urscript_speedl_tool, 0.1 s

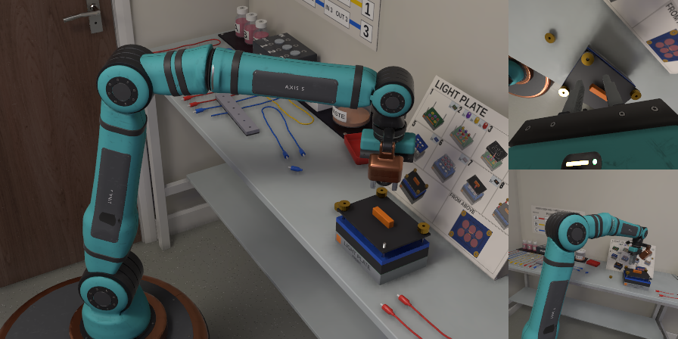R 265 955 1356, 0 100 0, 98 0 -20, 35. Base. Camera 1110, -1 56 83, 100 2 0

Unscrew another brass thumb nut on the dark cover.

speedl(in_tool([-0.063, 0.151, 0.005, 0.01, 0.03, 1.83]), a=5)
rq_move(173)
set_base([0.000, 0.000, 0.00])
